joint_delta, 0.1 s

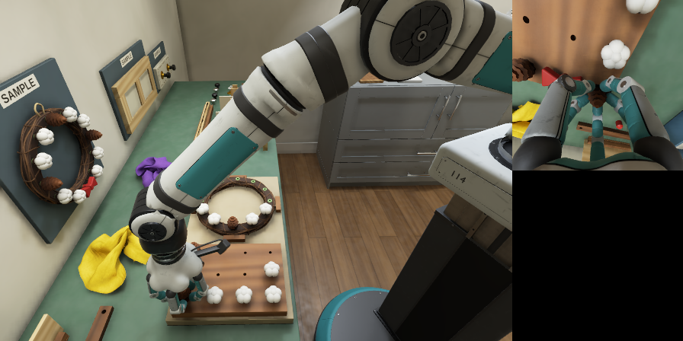R joints 16 65 70 0 45 -49, 688 -181 77, 0 0 -100, 84 54 0, 25, tips 0 -20 146, 19 -6 146, 12 17 147, -12 17 146, -20 -6 146. Torso joints 864. Base. Camera 657 154 649, -31 -72 -62, -92 40 -1

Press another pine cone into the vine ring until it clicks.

R505461521500518495484t500514492i479507486m486482486r513483488l521507487 B500500500
